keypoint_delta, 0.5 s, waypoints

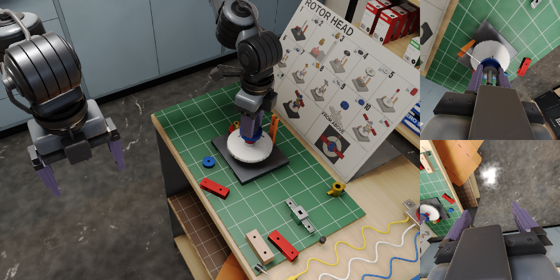R -199 492 364, 0 100 0, -88 0 -48, 94. L 94 652 616, 0 100 0, -53 0 -85, 33. Base. Camera 1619, 0 75 66, 100 0 0

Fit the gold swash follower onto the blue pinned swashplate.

R500500500 L505492498494500486506499513 B500500500
